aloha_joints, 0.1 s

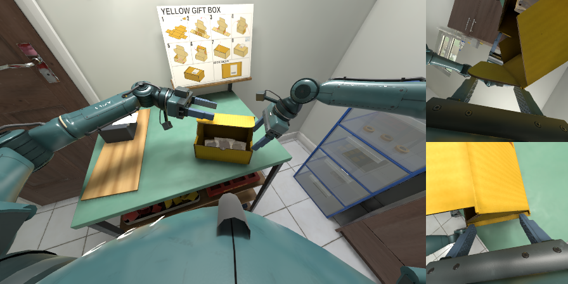R joints 102 41 -111 97 115 -55 -42, 486 -108 850, 2 44 -90, 100 -5 0, 85. L joints 65 47 -67 95 -34 52 -64, 474 49 964, -5 -98 -17, 98 -2 -18, 70. Torso joints 289. Base. Head 6 47. Camera 107 8 1217, 68 7 -73, 10 -100 0
[1.132, 0.828, -1.167, 1.659, -0.585, 0.903, -1.121, 0.64, 1.775, 0.723, -1.943, 1.691, 2.007, -0.958, -0.733, 0.77, 0.289, 0.000, 0.000, 0.000, 0.100, 0.822]

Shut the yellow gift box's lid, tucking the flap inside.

[1.129, 0.821, -1.161, 1.654, -0.593, 0.902, -1.114, 0.64, 1.762, 0.708, -1.960, 1.686, 1.984, -0.944, -0.726, 0.77, 0.288, 0.000, 0.000, 0.000, 0.100, 0.822]
